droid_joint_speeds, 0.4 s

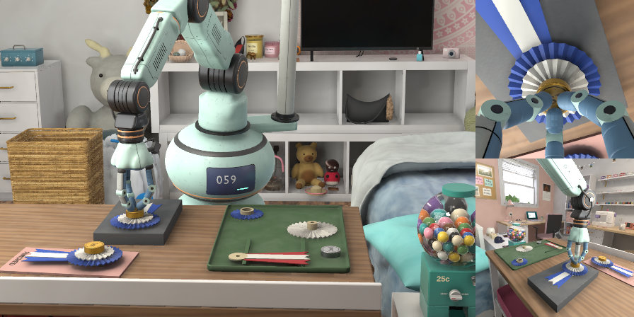R joints 34 41 82 7 50 -53, 464 -324 74, -1 0 -100, 96 27 -1, 7, tips 0 -12 146, 10 6 146, -10 6 146. Torso joints 241. Camera 2227 -486 599, -95 22 -23, 23 97 -2

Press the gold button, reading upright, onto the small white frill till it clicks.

[0.00, 0.05, -0.02, 0.00, -0.03, 0.00, 0.95, 0.000, 0.000, 0.000, 0.000, 0.000, 0.000, 0.000, 0.000, 0.000, 0.000]
